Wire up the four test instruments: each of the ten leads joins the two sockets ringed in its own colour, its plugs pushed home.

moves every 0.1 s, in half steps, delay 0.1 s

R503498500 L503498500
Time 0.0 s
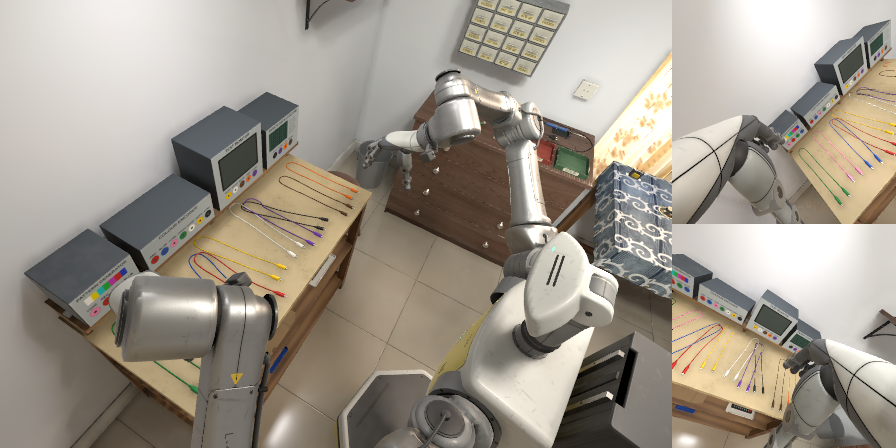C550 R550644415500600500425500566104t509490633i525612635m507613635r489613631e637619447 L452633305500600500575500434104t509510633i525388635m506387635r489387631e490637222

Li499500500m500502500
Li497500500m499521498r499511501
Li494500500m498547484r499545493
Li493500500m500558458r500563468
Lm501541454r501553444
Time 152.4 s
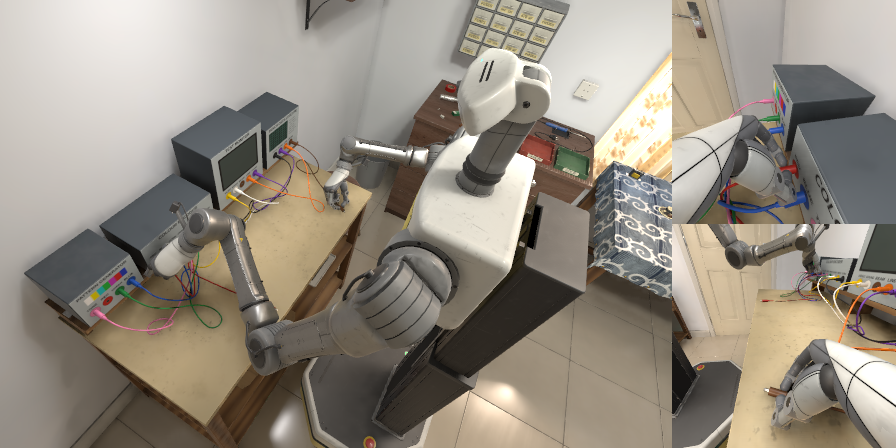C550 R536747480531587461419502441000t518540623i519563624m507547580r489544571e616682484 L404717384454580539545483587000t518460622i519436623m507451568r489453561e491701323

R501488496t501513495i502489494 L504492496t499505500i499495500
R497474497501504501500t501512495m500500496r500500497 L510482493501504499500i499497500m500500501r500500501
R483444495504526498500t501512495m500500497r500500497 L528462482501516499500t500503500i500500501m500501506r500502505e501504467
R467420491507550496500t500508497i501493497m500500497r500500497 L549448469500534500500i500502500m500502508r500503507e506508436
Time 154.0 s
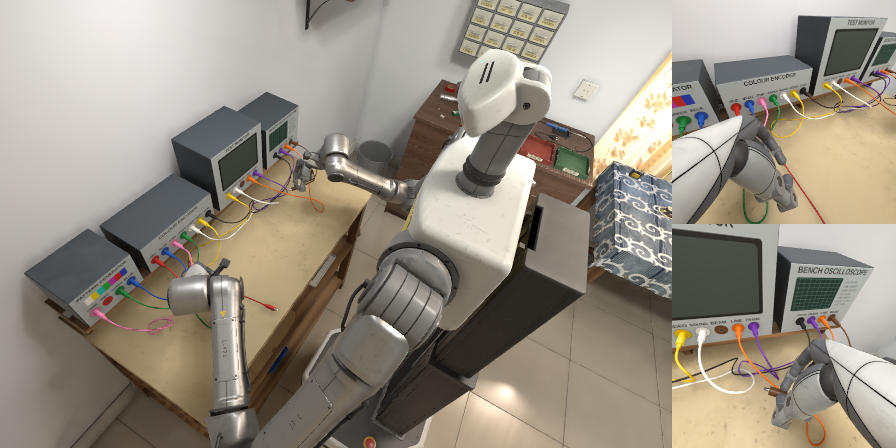C550 R489714467467591473475519595000t518541622i519562623m507549568r489546560e590706453 L454715370549584524565483426006t517465623i518433624m507453580r489457571e484679259

R409492465519592512500t501512495 L568540498512596508500
R403496465519588509500t501512495e352490409 L566546500513594507500
R402504473517578505500t501512495 L565556501513592504500
R406508482513564501500t501512495 L564564503513588501500
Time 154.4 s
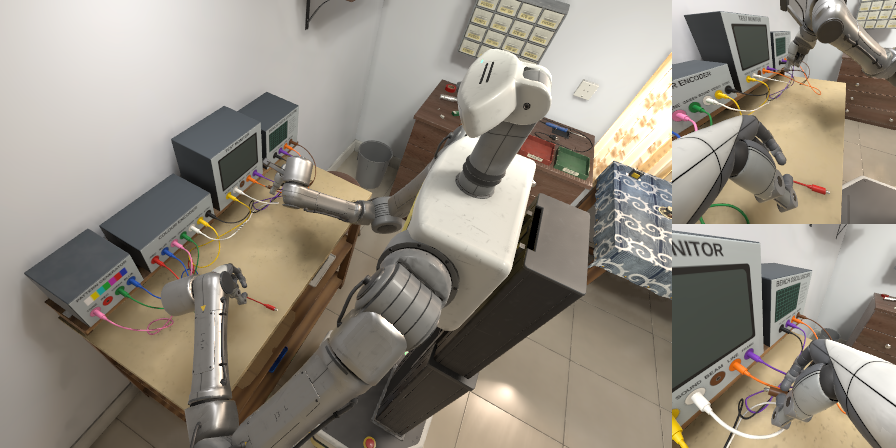C550 R468714463455589510535508593000t518541622i519562623m507549568r489546560e561705434 L467725369551586497505493400006t517465623i518433624m507453580r489457571e476675265

R421512496507540501500t501512495 L552570503510576501500
R439512506503516500500t501512495 L537568505506558500500
R465510511t501512495 L521548504503532500500
R485504507t501512495 L511522503
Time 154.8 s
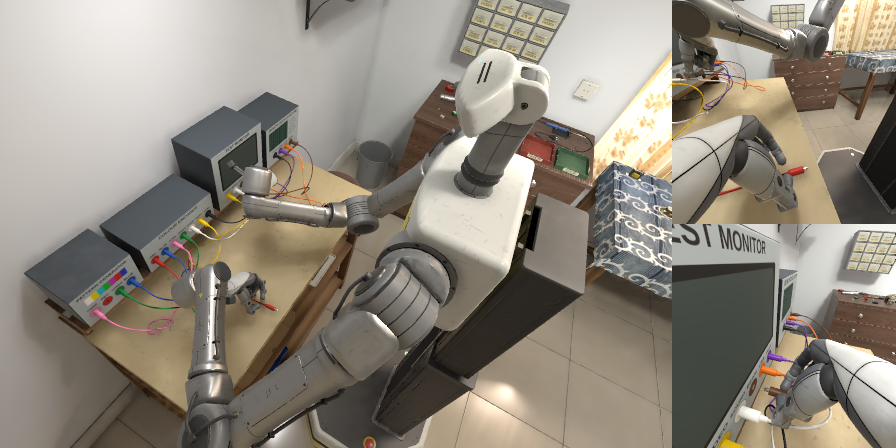C550 R455717464458589521552505585000t518541622i519562623m507549568r489546560e545698429 L475738369547586481464498407006t517465623i518433624m507453580r489457571e473679277

Rt501510496i502491496 L504506498500502500500
Rt500506497i501494497
Rt500505498i500496498
Rt500505498r500500501
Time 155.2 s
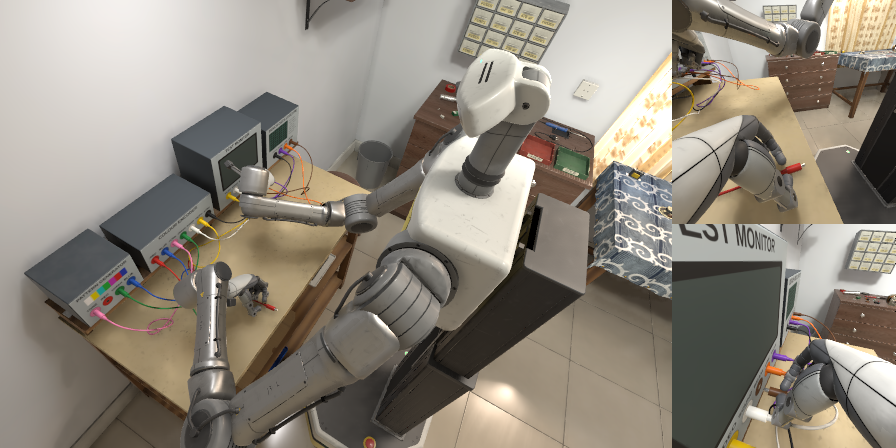C550 R454717464458588521552505585000t518540622i519562623m507549568r489546560e545698429 L475739368547586480463499407006t517465623i518433624m507453580r489457571e473679277

Rt500506498
Rt500505498m500500501
R503498503 L503496503
R504500504 L503498506
hold
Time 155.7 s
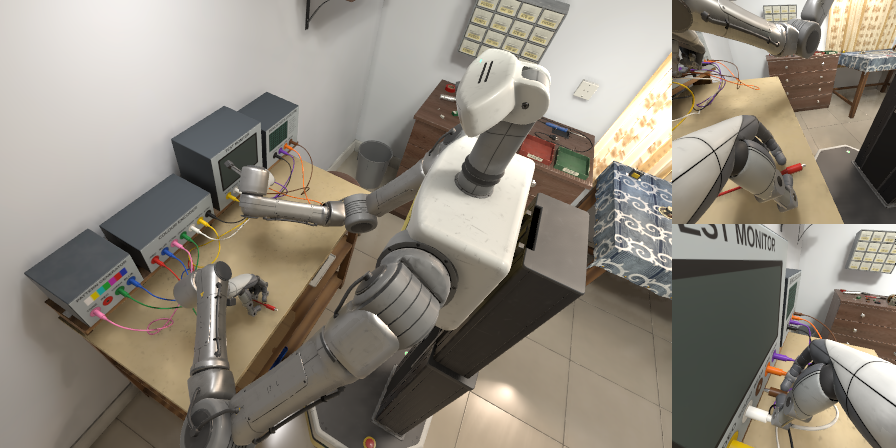C550 R454717464458588520552505586000t518541622i519562623m507549569r489546561e545698429 L475739369546586480463498407006t517465623i518433624m507453580r489457571e473680277

hold
hold
R499494501t500505498i501495498
R493492504500498500500t500505498
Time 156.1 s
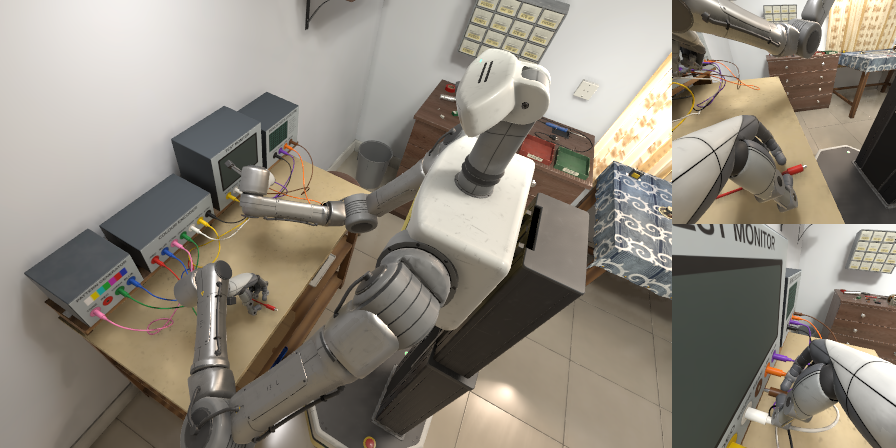C550 R454717464458588520552505586000t518540622i519562623m507549569r489546561e545698430 L475739369546586480463498407006t517465623i518433624m507453580r489457571e473680278

R492494506t500505498
R493498504t500505498
R496498504t500505498
R496496504t500505498
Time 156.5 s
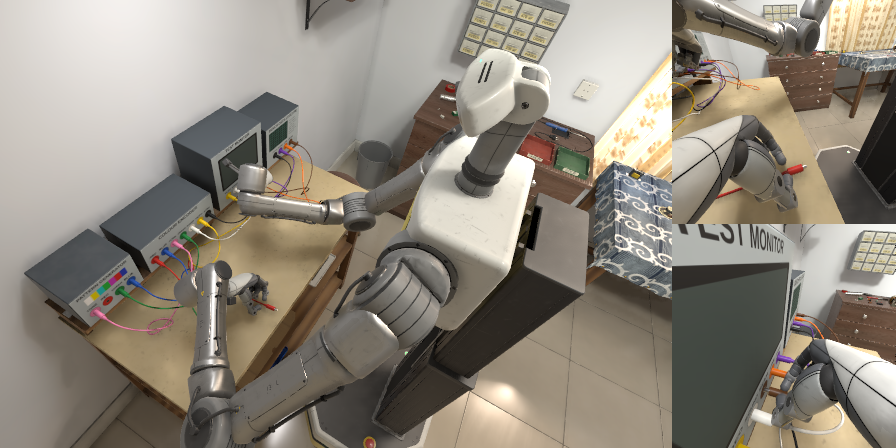C550 R452716465458589520551505586000t518540622i519562624m507549569r489546561e543697430 L475739369546586480463498407006t517465623i518433624m507453580r489457571e473680278

Rt500506498
Rt500507498i501493497m500500499
Rt500508497i501492496
Rt500510496i502491495r500500499
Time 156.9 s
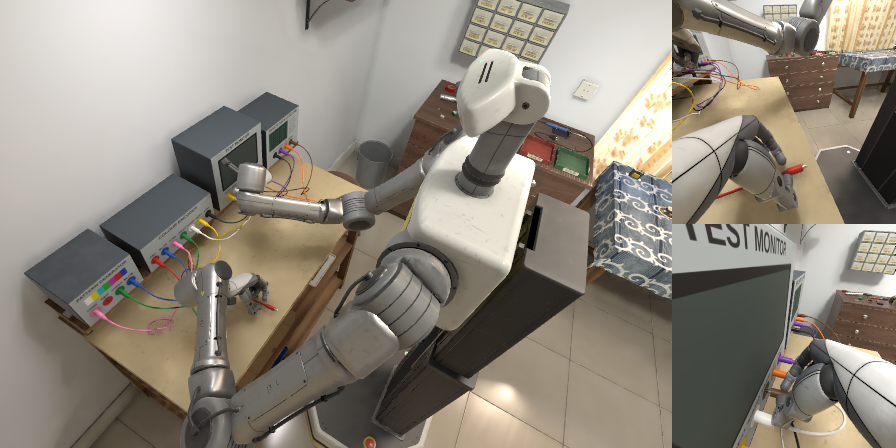C550 R451716465458589520551505586000t518541623i519562624m507549568r489546561e543697430 L475739369547586480463498407006t517465623i518433624m507453580r489457571e473680278

Rt500511496i502490495
R501500501t501521490i504480488m500500502r500500501 L504500501
R499500501t504533480i507470477e495494509 L509502503
R496500504t505538475i508466471m500500501r500500501 L514510505500498503500
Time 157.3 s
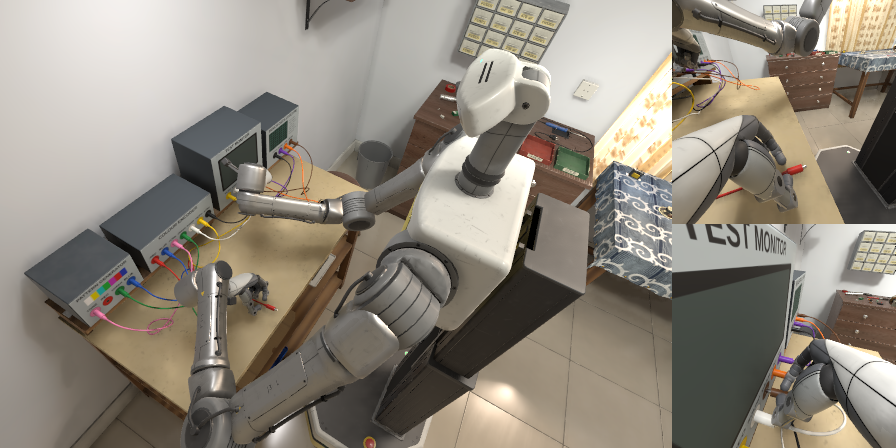C550 R451716465458589520551505586000t518541622i519562624m507548569r489546561e543697431 L476740369547586480463498407006t517465623i518433624m507453580r489457571e473680278

R492498506t505538475i508465471m500500499 L519518509
R489500509t505538475r500500499 L517522508500498500500
R488500510t505537476i509464470 L513524507500498500500
R488498510t505536476i509463470 L509522505
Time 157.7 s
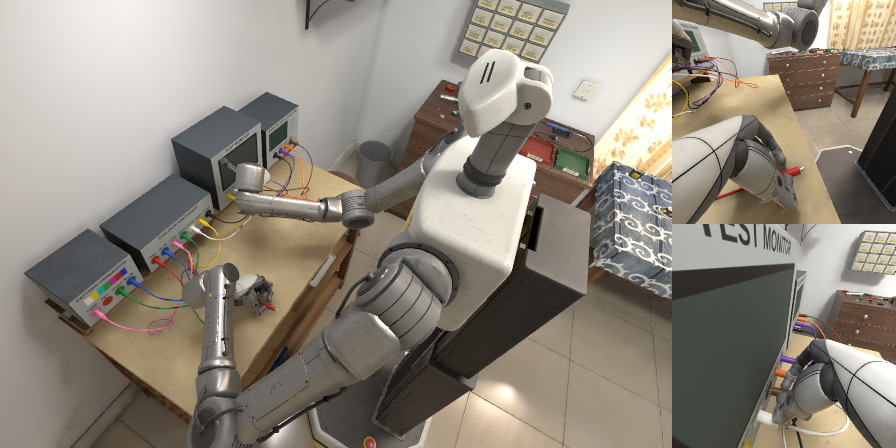C550 R450716466458589520551505586000t518543622i519564624m507548568r489546561e541696431 L479744370546587481465498406006t517465623i518433624m507453580r489457571e475682279

R485500513t505537475i509464471m500500499 L504516504
R488500510t505537475 L500508503
R494498506t505537475 L500504500
R499498504t505537475
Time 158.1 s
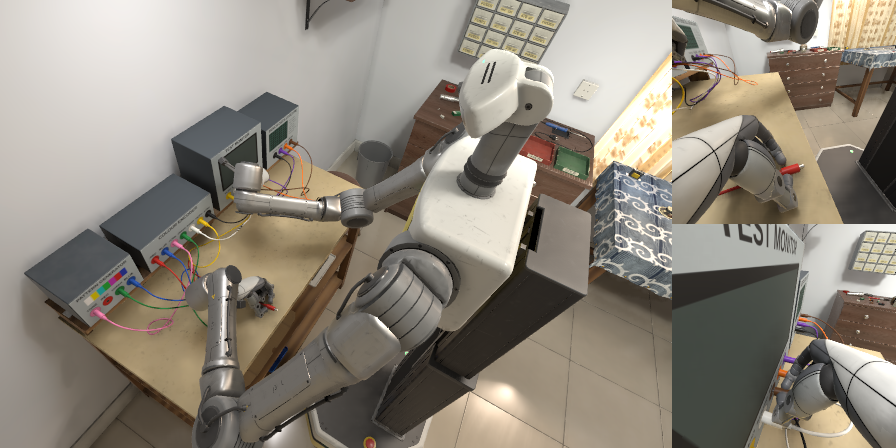C550 R449716466458589520551505586000t518543622i519564623m507548568r489546561e541695431 L479747371546587481465498406006t517465623i518433624m507453580r489457571e476684279

R502498504t505536475
Rt505536475 L501498501
Rt505536475
Rt505536475
R502498504t505536475
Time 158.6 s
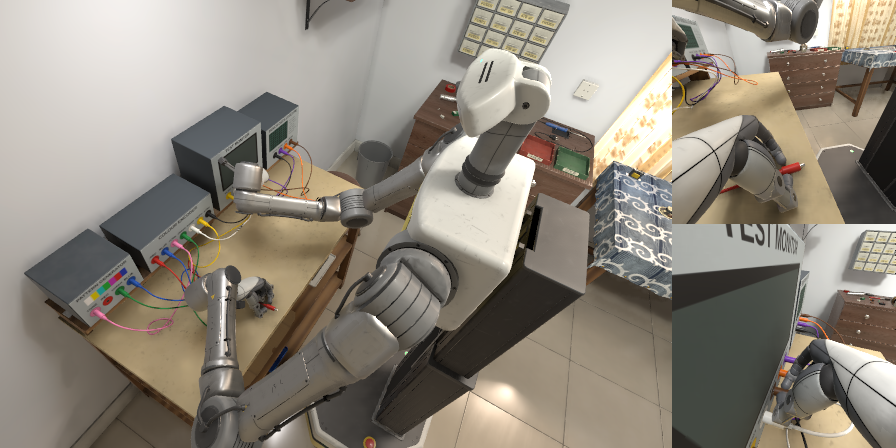C550 R449716466458589520551505586000t518543623i519564623m507548568r489546561e541695431 L479747371546587481465498406006t517465623i518433624m507453580r489457571e476684279

R499498504t505536475
R497498506t505536475
R495498509t505536475
R492498509t505536475
R490498510t505536475
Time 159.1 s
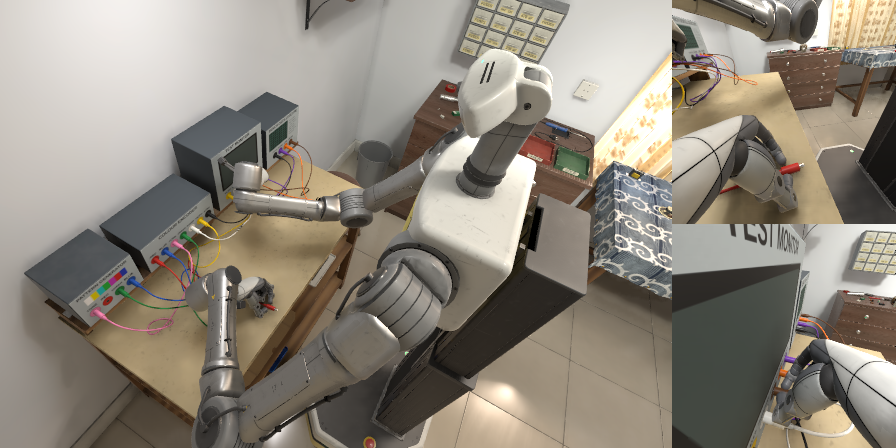C550 R449716467458589520551505586000t518543623i519564623m507548568r489546561e540695431 L479747371546587481465498406006t517465623i518433624m507453580r489457571e476684279

R493498510t505536475
R500498506t505537475
R503498503t505537475
Rt505536475
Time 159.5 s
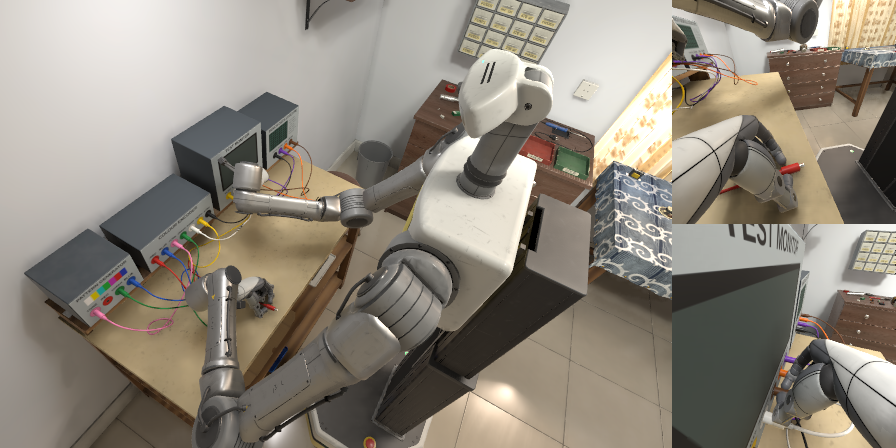C550 R449716466458589520551505586000t518544623i519564623m507548568r489546561e541695431 L479747371546587481465498406006t517465623i518433624m507453580r489457571e476684279

R503498503t505536474
Rt505536474
Rt505536474
Rt502520489i504479488 Lt501496500i501503500
R506498503t500499500i500499500 L506500500t501494500i501505500
Ri500501500
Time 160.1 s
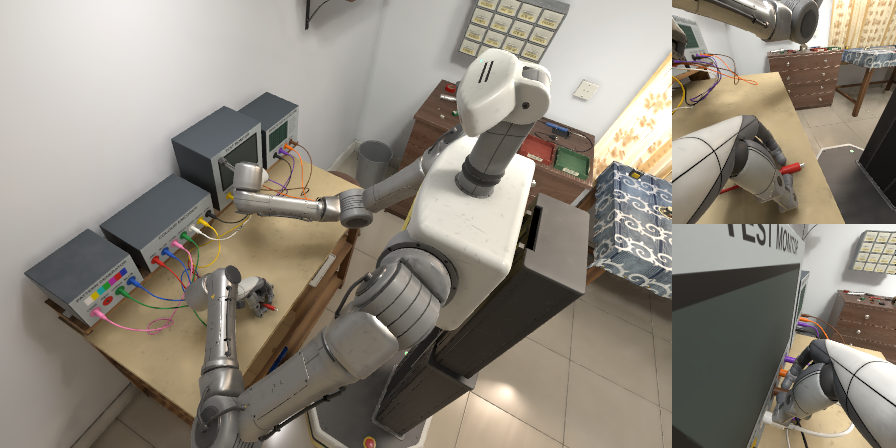C550 R449716467458589520551505586000t518543623i519564623m507548568r489546561e541695431 L479747371546587481465498406003t517464623i519435624m507453580r489457571e476684279

Lt501494500i500505500
Rt500500499i500502500 Lt500498499i500502499
Rt500499500 Lt501495497i501505497m500500498r500500499
R503498500t499495500i499506500m500500501r500500501 L503494500t501491496i502509495m500500496r500500497
